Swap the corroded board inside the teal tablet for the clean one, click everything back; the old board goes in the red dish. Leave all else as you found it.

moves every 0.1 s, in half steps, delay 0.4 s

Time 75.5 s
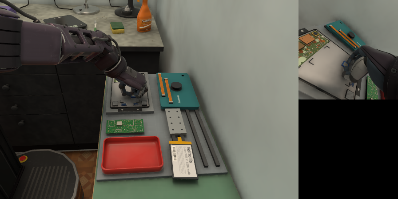C537 R494600386498600507600501508005t515525591i516549593m505538552r492536547l481535543e445530324

Rt501506497i501495497
Rt500499500i500501500
Rt500497500i500503500
Rt500494500i500506500
Rt499495500i499508500m500499504r500499504l501498502
Rt499499499i499506499m500500505r500499503l500499502
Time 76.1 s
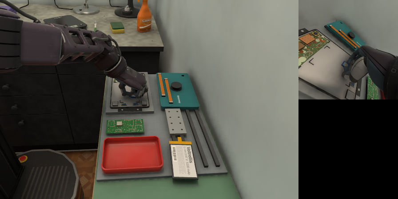C537 R494600386498600507600501508005t515525591i515549593m505538552r492536547l481535543e445530324

Ri499503499m500500505r500498506l500499503
Rm500500505r500500503l500499502
Rt500501500m500500504r500500503l501498503
Ri500499500m500499504r500500502l501499503
Rl501499502
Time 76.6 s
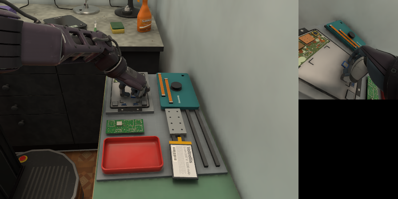C537 R494600386498600507600501508014t515520591i515557592m505537556r492535549l482534544e445530324

hold
Rr500500501l500500501
R497488501
R497470501r500499501
R499458510500488500500t500502499i500498499
R500460523500470500500t500505498i501495498m500500499r500500499l500501499e496468501
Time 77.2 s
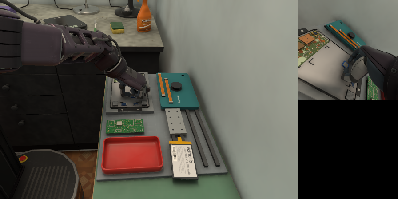C537 R494600386498600507600501508012t514522591i514557592m505536562r492534554l483532549e445530324

R503472535498454499500t500502499i500498499m500501500r499500500l500500501
R504486542497444497500t500500501i500501501l500500501
R503496546499438497500t500498501m500500501r500500501
R502498547499436497500
R503498546499436497500
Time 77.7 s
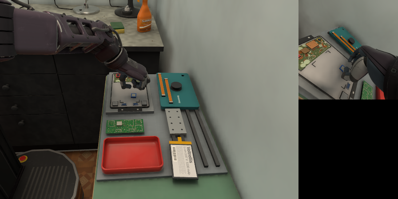C537 R494594388498600506599501517009t514524590i515555591m505536562r492534555l482533549e444526324

R503498546498434495500
R503500546499434496500
R502498547499434497500
R503500546499436497500
R502500547497434497500
